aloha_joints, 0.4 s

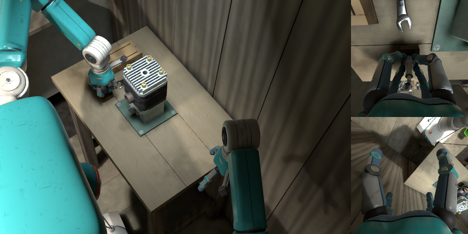R joints 88 46 -50 95 98 -113 -21, 454 -160 318, 0 0 -100, -1 100 0, 126, tips 0 -73 123, 72 0 123, 0 72 123, -72 0 123. L joints 85 89 -115 127 -102 52 19, 321 390 40, 0 0 -100, 80 -59 0, 17, tips 0 15 122, 16 0 122, 0 -15 122, -14 0 122. Torso joints 424. Base. Camera 94 -497 1399, 26 43 -86, 89 -45 4
[1.480, 1.545, -2.014, 2.215, -1.780, 0.902, 0.339, 0.13, 0.000, 0.015, 0.122, 0.016, 0.000, 0.122, 0.000, -0.015, 0.122, -0.014, 0.000, 0.122, 1.537, 0.798, -0.870, 1.657, 1.702, -1.966, -0.360, 1.00, 0.000, -0.073, 0.123, 0.072, 0.000, 0.123, 0.000, 0.072, 0.123, -0.072, 0.000, 0.123, 0.424, 0.000, 0.000, 0.000]

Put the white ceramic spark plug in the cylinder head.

[1.681, 1.688, -1.982, 2.293, -1.585, 1.076, 0.574, 0.01, 0.000, 0.005, 0.117, 0.001, 0.000, 0.115, 0.000, -0.002, 0.114, 0.000, 0.000, 0.115, 1.536, 0.798, -0.870, 1.658, 1.702, -1.965, -0.360, 1.00, 0.000, -0.073, 0.123, 0.072, 0.000, 0.123, 0.000, 0.072, 0.123, -0.072, 0.000, 0.123, 0.425, 0.000, 0.000, 0.000]
